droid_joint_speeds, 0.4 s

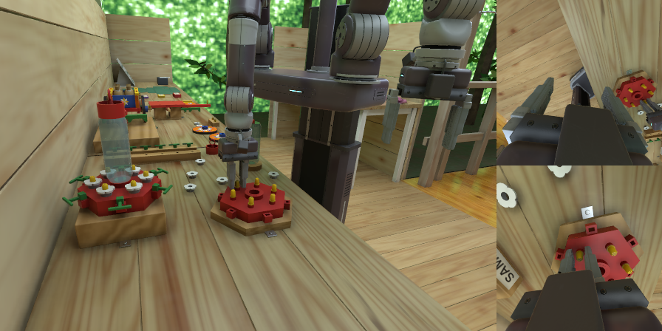R joints -40 38 49 79 0 13 153, 332 41 66, 0 0 -100, -92 40 0, 22. L joints 53 13 17 125 1 24 -19, 236 424 266, 1 0 -100, 57 -82 0, 94. Torso joints 825. Base. Camera 819 589 405, -64 -67 -37, -73 68 4

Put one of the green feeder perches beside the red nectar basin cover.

[0.00, -0.08, -0.01, 0.05, 0.00, 0.04, 0.00, 0.76, 0.00, 0.00, 0.00, 0.00, 0.00, 0.00, 0.00, 0.00, 0.000, 0.000, 0.000, 0.000]
